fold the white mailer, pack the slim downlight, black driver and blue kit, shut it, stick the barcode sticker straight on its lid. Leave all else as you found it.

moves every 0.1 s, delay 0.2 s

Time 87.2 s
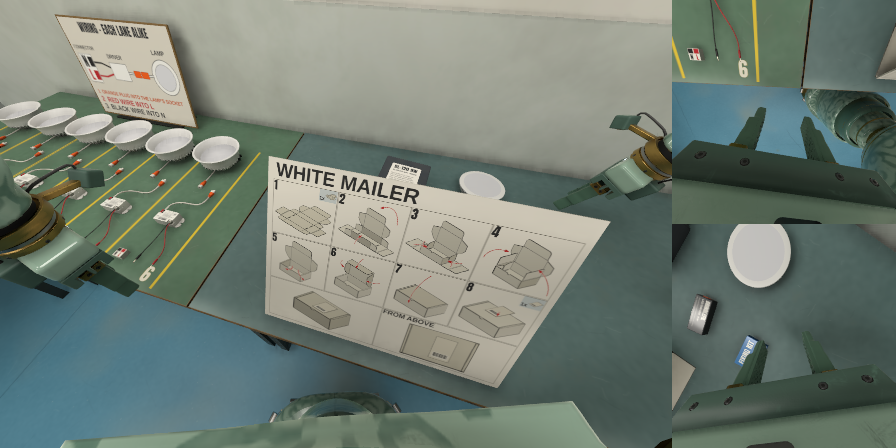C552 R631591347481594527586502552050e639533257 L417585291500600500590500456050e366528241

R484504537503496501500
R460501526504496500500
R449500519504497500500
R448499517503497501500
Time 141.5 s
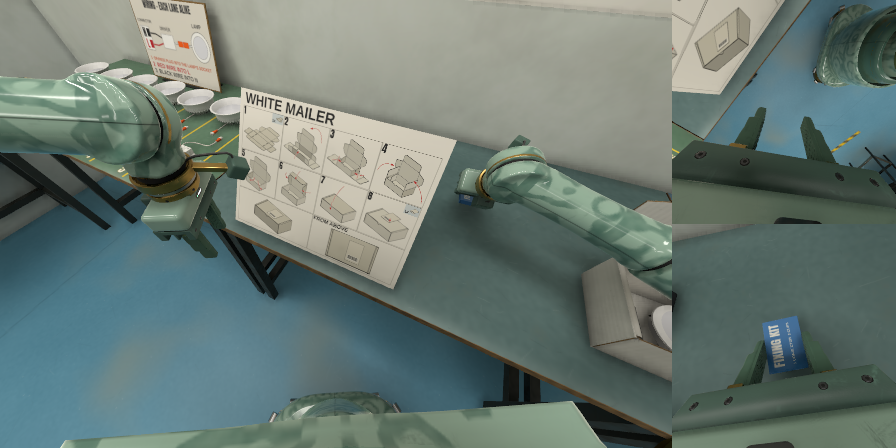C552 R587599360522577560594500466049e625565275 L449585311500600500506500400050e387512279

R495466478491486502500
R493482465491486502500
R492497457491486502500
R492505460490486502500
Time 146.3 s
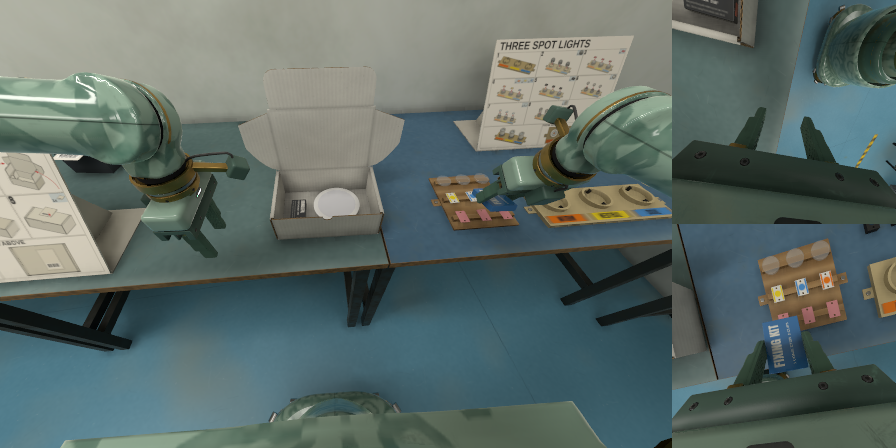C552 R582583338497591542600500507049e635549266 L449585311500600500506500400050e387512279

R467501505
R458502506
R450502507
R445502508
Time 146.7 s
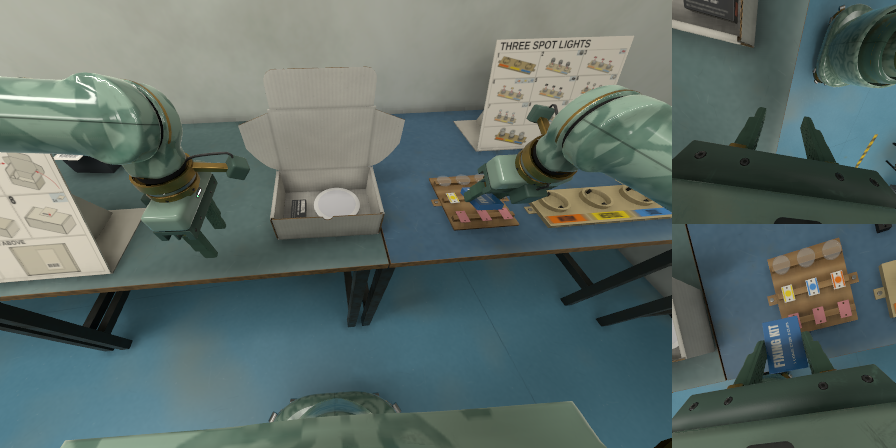C552 R574583339497591542600500507049e631553273 L449585311500600500506500400050e387512279

R444502508501499500500
R444502508
R444502508
R444502508e452504531
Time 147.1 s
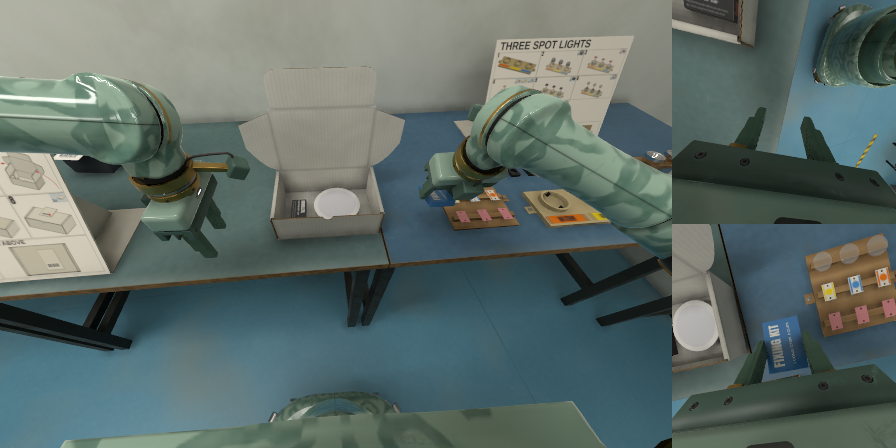C552 R552584342497591542600500507049e616558291 L449585311500600500506500400050e387512279

R444502508e450504527
R444502507e449502522
R444502508e448501518
R445502507e449501514
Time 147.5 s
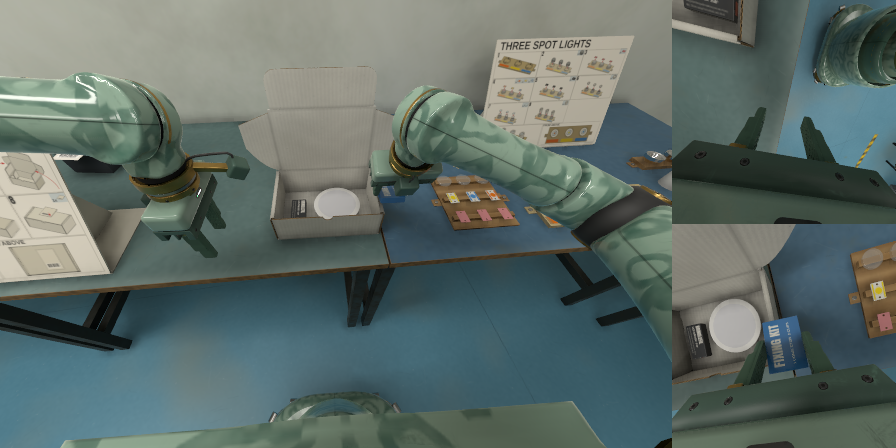C552 R528585346498591541600499507049e595559305 L449585311500600500506500400050e387512279

R455502506
R468501504
R484500502
hold
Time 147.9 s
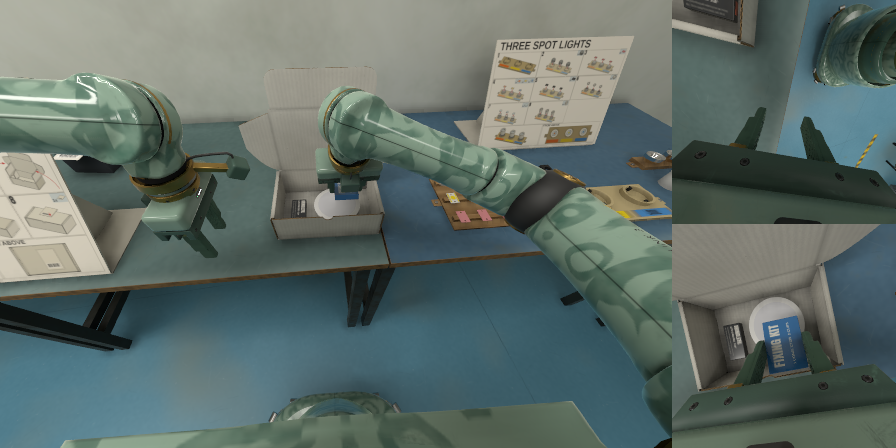C552 R505587349498591541600499507049e575559311 L449585311500600500506500400050e387512279

hold
hold
R500499500
hold
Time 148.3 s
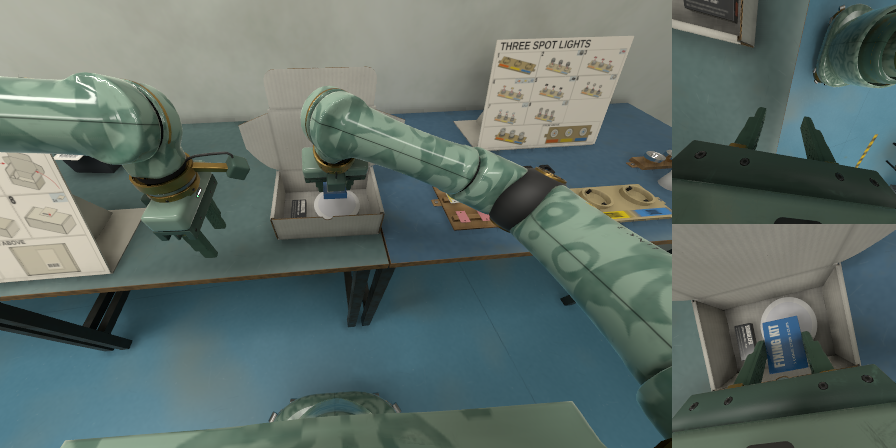C552 R501587349497591542600500507049e570559311 L449585311500600500506500400050e387512279

R500505501
R502516504501500500500
R502525505
R501528503
R501525501
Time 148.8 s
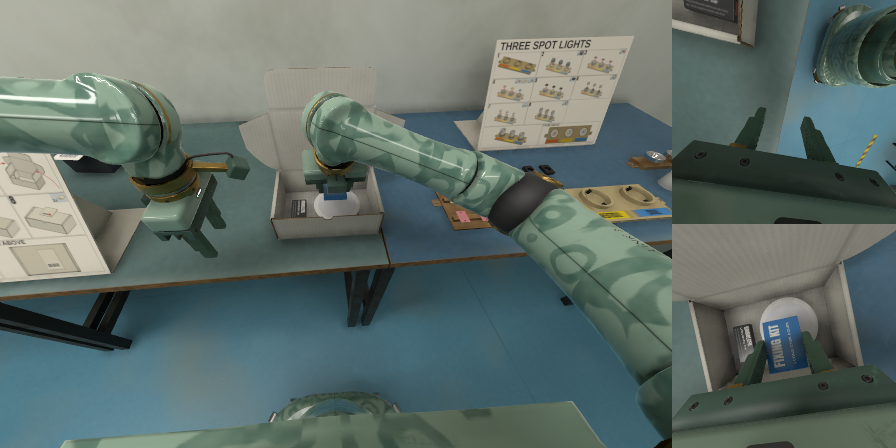C552 R501590350497591542600500507049e571561311 L449585311500600500506500400050e387512279

R500520499
R500515499
R500511499
R501506499500500500509
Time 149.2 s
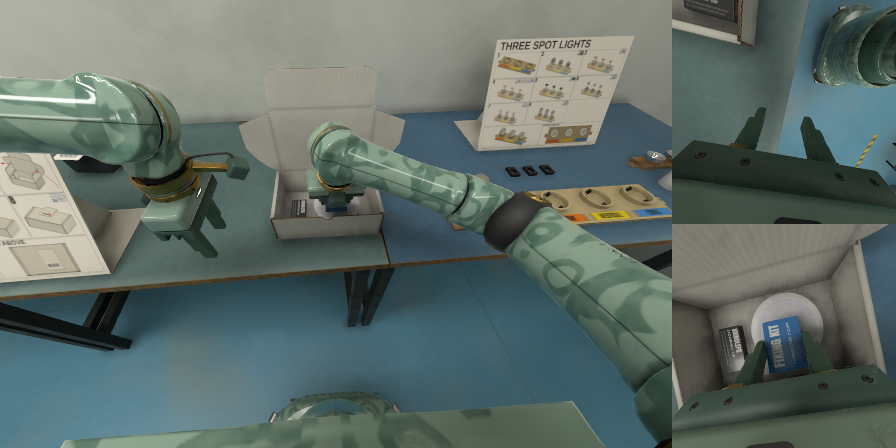C552 R501601352497591542600500507049e571568308 L449585311500600500506500400050e387512279

R501505499
R500504499
R500505500
R500505500
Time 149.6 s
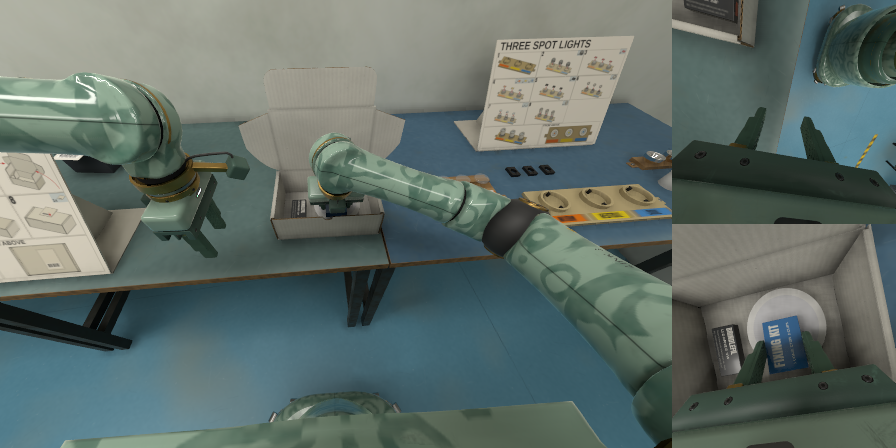C552 R501604351497590542600500507049e571570307 L449585311500600500506500400050e387512279

R500505500
R500503500500500499512
R500502500
hold
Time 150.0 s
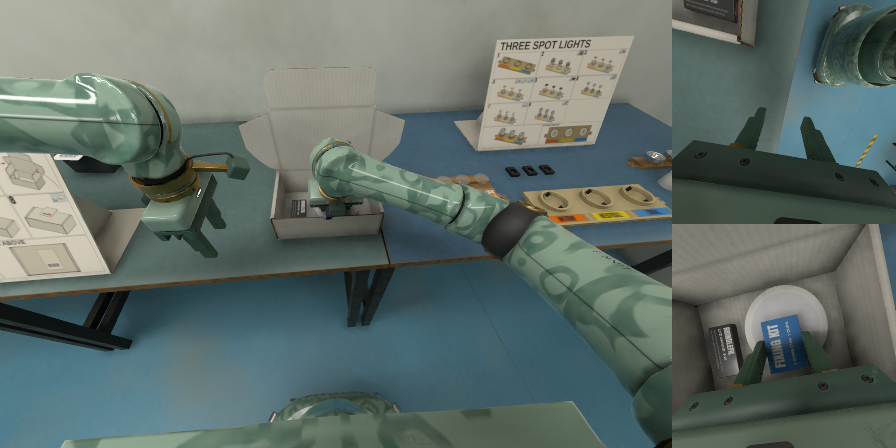C552 R501606351497590543600500507050e571571307 L449585311500600500506500400050e387512279

hold
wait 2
R500489500 L501495506500500499504
R500479500 L501490513500500499507
R500474500 L502488516500500499500
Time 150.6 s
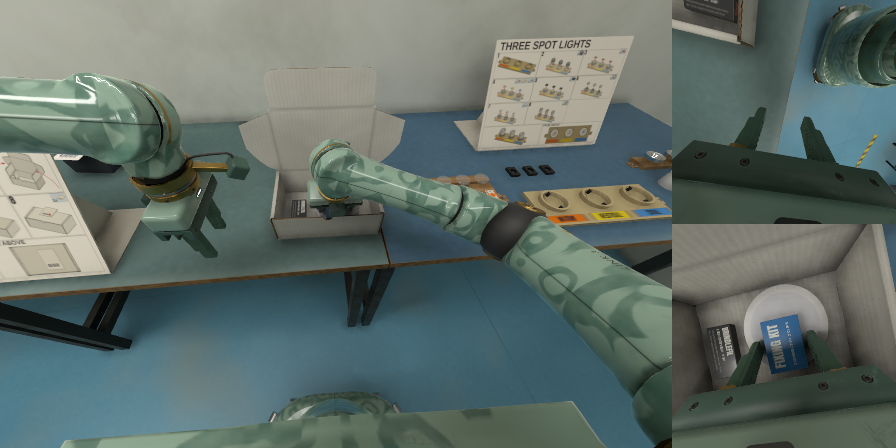C552 R501606352497590543600500507062e571571307 L449585311500600500506500400050e387512279

R500474499 L502488516500500499503
R500474500 L501489516500500499500
R500473500500499500500e499487505 L502489516500500498500
R501474500499492499500 L502489516
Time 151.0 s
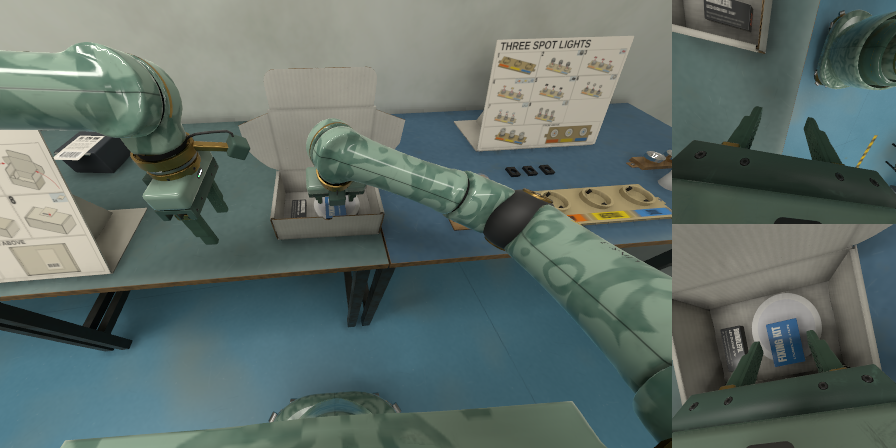C552 R501597351497590543600499507062e571565309 L449580317502600499506499400060e389511281

R503475500497485498500 L501488516501500499500
R505476501497482497500 L502488515
R507477501497481497497 L502488515500500499500
R510478502497481497497 L502488516500499498500
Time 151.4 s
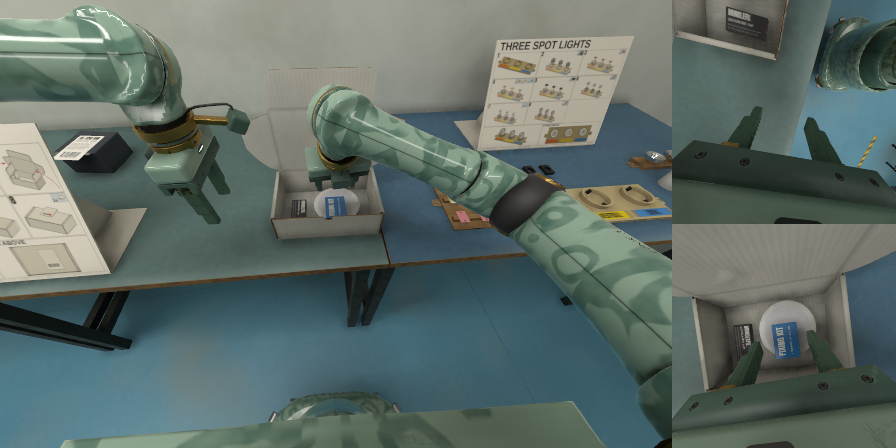C552 R502586351494591541598498519062e572560311 L449576325504600499506499400060e391510282

R514480503496481497500 L502489516
R516482503496482497500e511495500 L502489516500500499500
R518483503497482497500 L502488516500500499500
R518485503497481497500 L502488516501500498500
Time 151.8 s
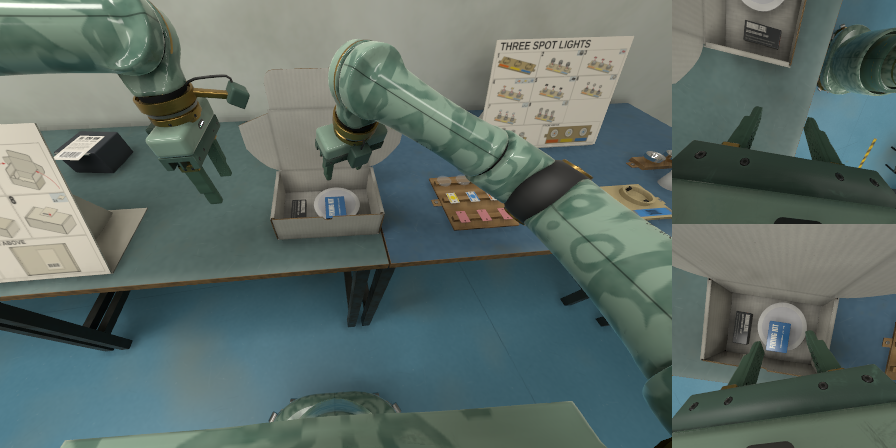C552 R506577352487593534589495546059e576555312 L450571332506600499507499400060e394508285

R519486504497481497500 L501488515
R520486504497481497500 L501489515500500499500
R520486504497482497500 L502489516500500499500
R521487504497482497500 L502489516500500499500
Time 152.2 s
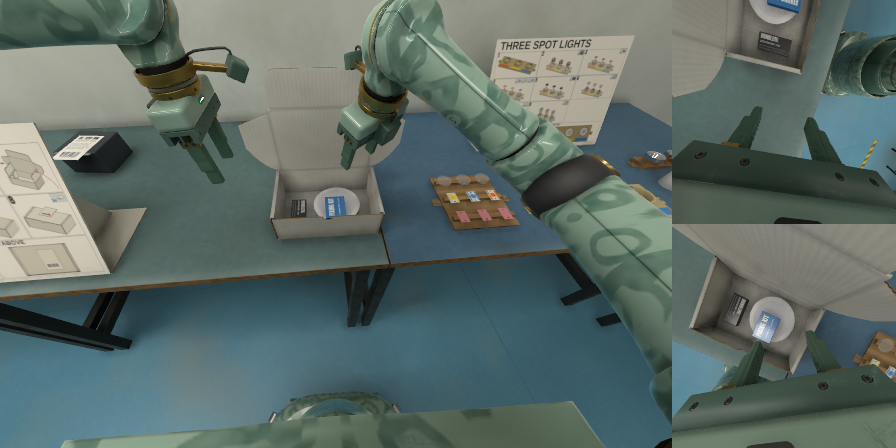C552 R514570354483595526572494569059e581552312 L450566339508600499507499400060e397507287

R520486503496482497500 L502489516
R520486504496481497500 L501490517501500499500
R520487504497481497500 L501492517501500498500
R520486505497482497500e510479499 L500493517
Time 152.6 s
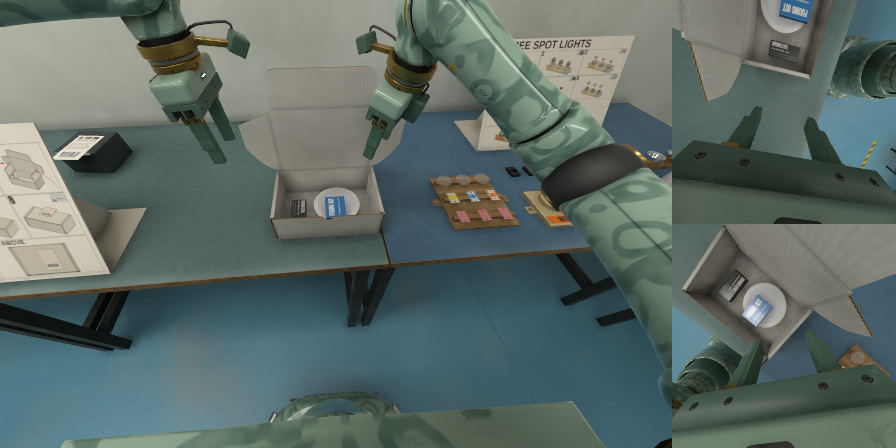C552 R523564356482597516550495587059e585548311 L451561346509600499507498400060e402507290

R520486507497482497500e509473499 L501493518500499499500
R518487511497481498500e503475500 L501493519500499498500
R516489514497481498500e495479502 L500495519
R512492518497482497500e487479504 L500497519501500499500
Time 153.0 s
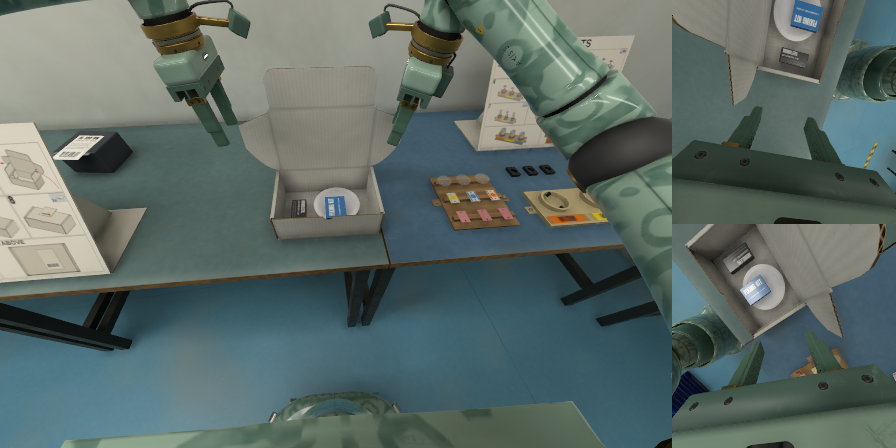C552 R531558358483598507523497597059e588539311 L451558354512599499507498400060e407507293

R508493521498483497500e480478505 L500497519501500499500
R504495522499489498500 L500498519e518510510
R501497524 L500498519e520513512
R499499524 L500499519e522513511
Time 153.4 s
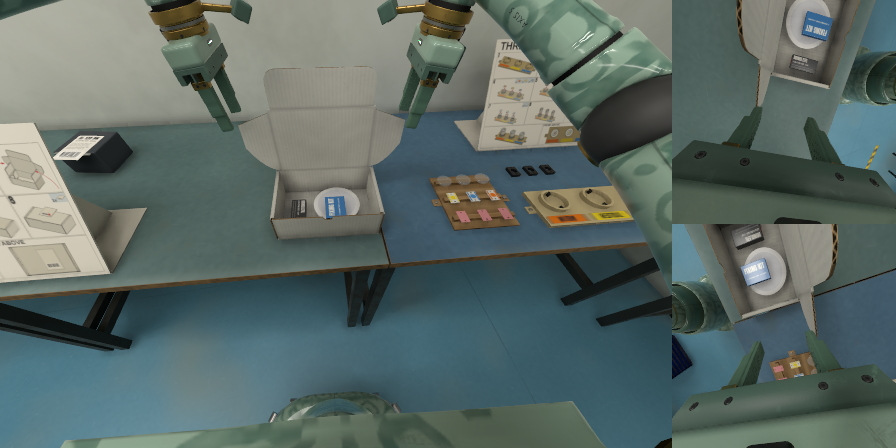C552 R536555366485599498496502600059e583530313 L451557362514599499507498400060e414509297

R499500521 L499500518501500500500e523511511
R499499512 L499499511e515506506
L500499503e505503502
hold
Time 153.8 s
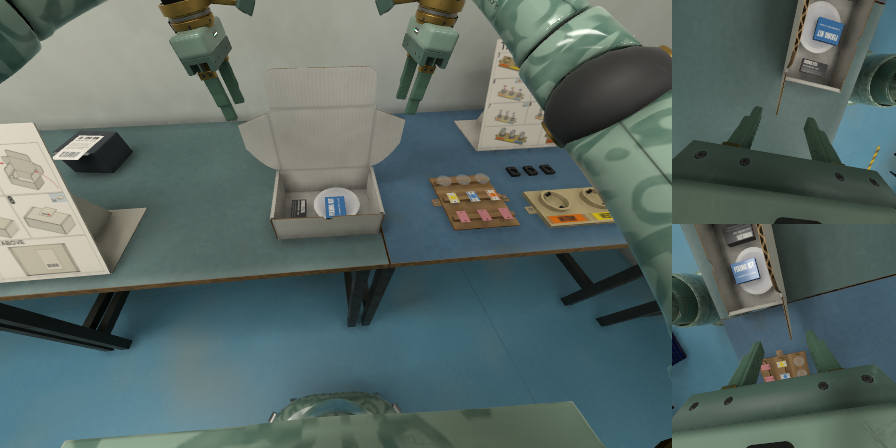C552 R537554376486599497492502600059e569525314 L450557370514599499507498400060e424514302

R500500500
hold
R499501500 L500500499
R496506499 L503505497
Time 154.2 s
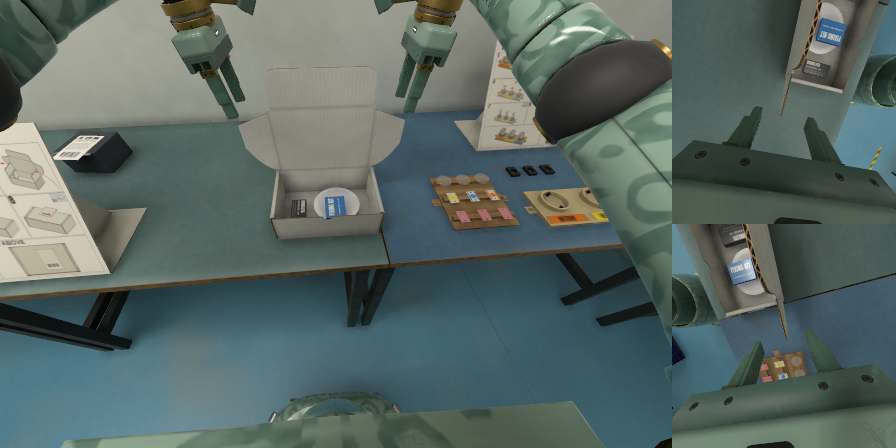C552 R537554377486599497493502600059e568525315 L450557371514599499507498400060e425515303

R493512498 L506512496e493510501
R493516498 L507516497
R494517499 L505516498
R497518499 L503516498
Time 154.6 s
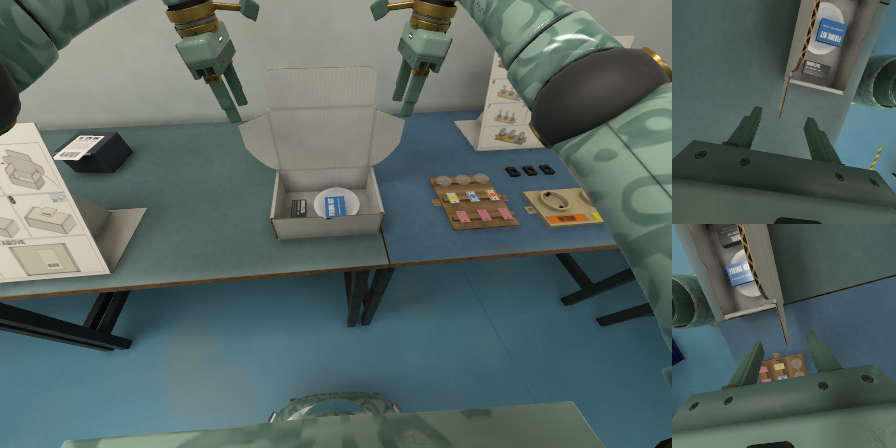C552 R535557377486599498493501600059e568527315 L452560371514599499507498400060e423517303

R499517499 L501516498
R500515499 L500516499
R500513499 L500513499
R500507498 L500507499
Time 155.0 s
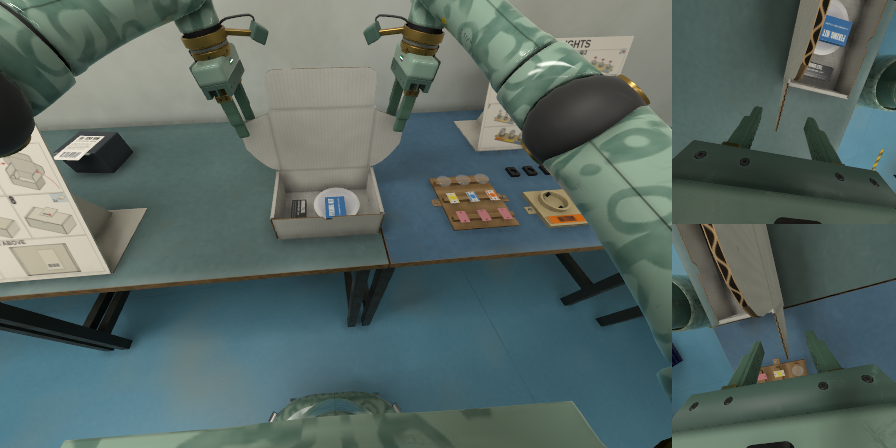C552 R533565377486599498493501600059e569533315 L453567370514599499507498400060e421521304

R500502499
hold
R500499499500500500460 L500499499500500500460
R500499499500500500460 L500500500500500500460
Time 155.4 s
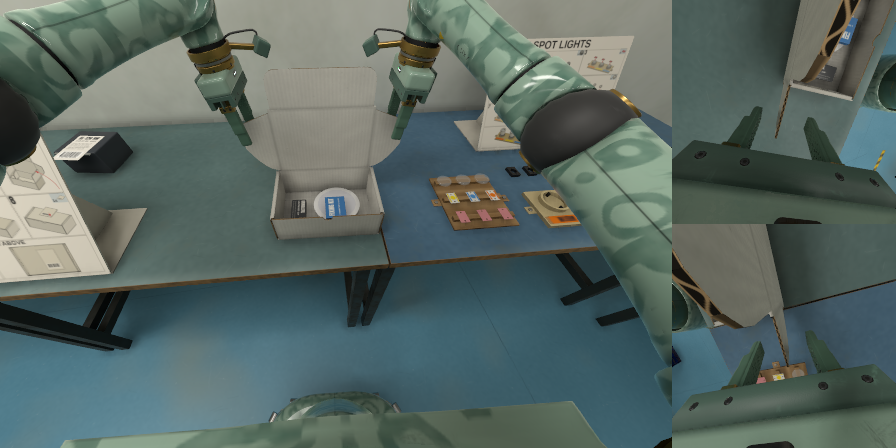C552 R533569377486599498493501600059e570535315 L453571370514599499507498400060e420523304

R500499499500500500460 L500499500500500500460
R500499499500500500481 L500499499500500500481
hold
hold
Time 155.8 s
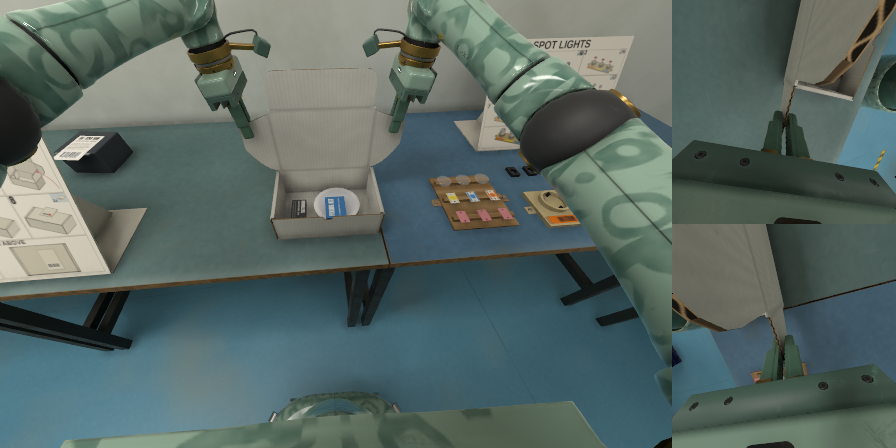C552 R533569377486599498493501600003e570535315 L453571370514599499507498400006e421523304

L501499499
hold
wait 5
R500499495500508500500 L501499496500492500500
R500499492500516499500 L501499492500484500500
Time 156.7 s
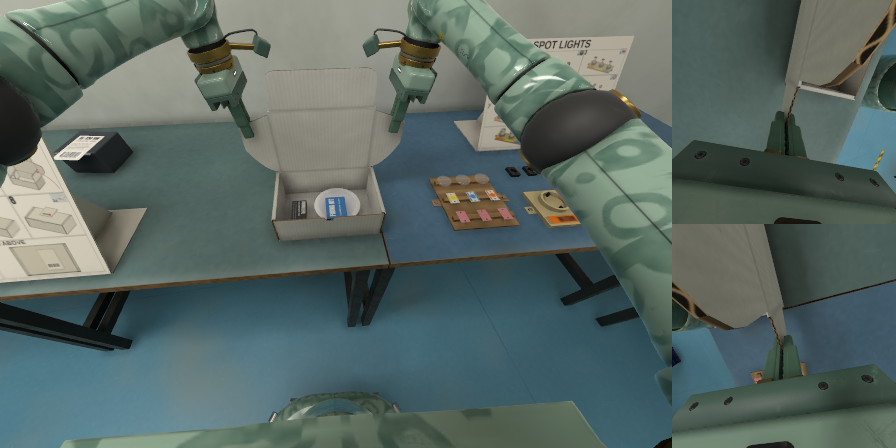C552 R533569377486599498493501600002e571535315 L453571370514599499507498400002e421523304

R500499490500519499500 L502499491500481500500
R499499491500519499500 L502499491500481500500
R498499491499519500500 L503499491499481500500
R497499491499519500500 L503499492499481500500
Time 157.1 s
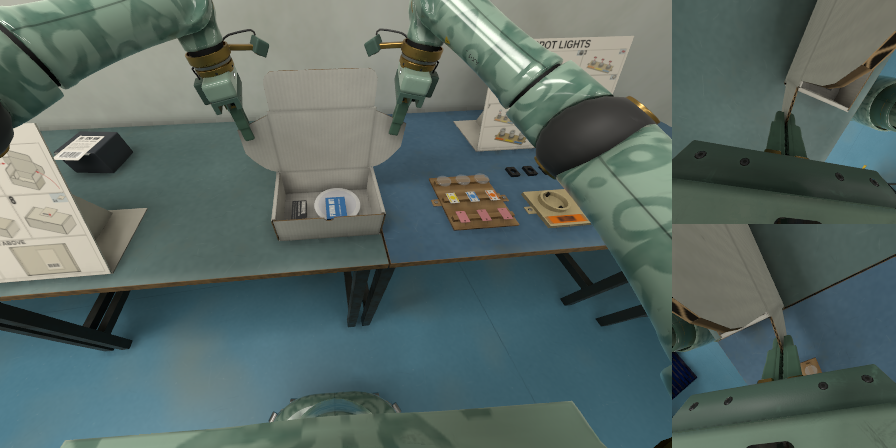C552 R533569374487599501515501599002e576537314 L454571368513599503529499404002e416522302

R497499492500519499500 L504499492500481500500
R496499492500519499500 L504499492500481500500
R496499492500519499500 L504499493499481500500e498488496
R495499492500519499500 L505499493499481500500e499490497
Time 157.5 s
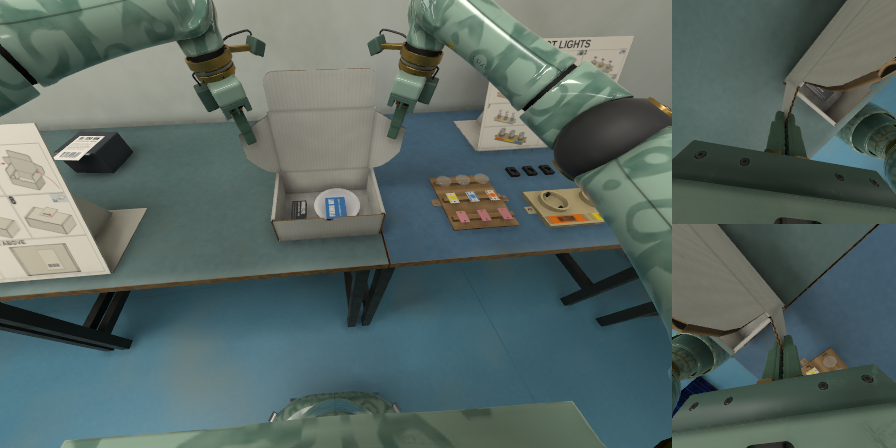C552 R532569371487599505542501591002e581537313 L455571364511599506555499417002e412519300

R495499493500519499500 L506500493500481500500e500491498
R494499493500518499500 L506500493500481500500e501490498
R494499494500518499500 L506500494499481500500e504492500
R494500494500519500500 L507499495499481501500
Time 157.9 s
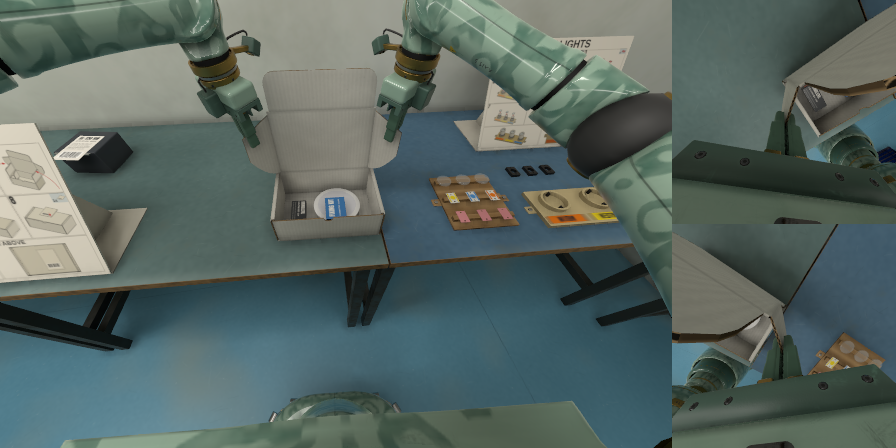C552 R530569368490599508566501575002e584535313 L457571362509599510577499436002e411515298

R493500495500519499500 L507500495499482501500
R492499495500519499500 L507500495499481500500
R492499495500518499500 L507500496499482500500
R492499496500518499500 L508500496499482500500
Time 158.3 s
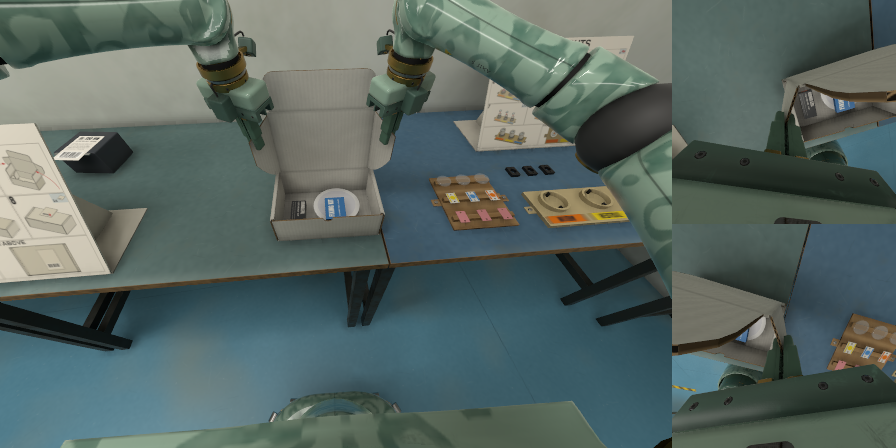C552 R528569366493599511585501553002e584533313 L460571360506599512592500460002e412512298

R492500495502518499500 L508501496501481500500
R491500494503518500500 L508501495502481500500
R491501494503518500500 L508502495503482500500
R492502495504517500500 L508502495504483500500
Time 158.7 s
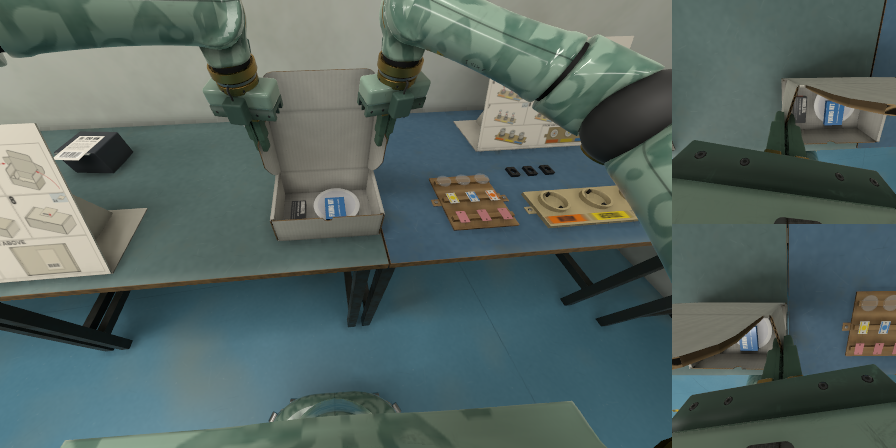C552 R525569364496599514596500527002e583530313 L464571359502599514599500487002e415508298

R495505491510510500500 L505505491509489500500
R498508487515503500500 L501509487514496501500
R499510484517499500500e522514494 L500511485516500502500
R500512485517499500500 L499512485516500502500e491491491
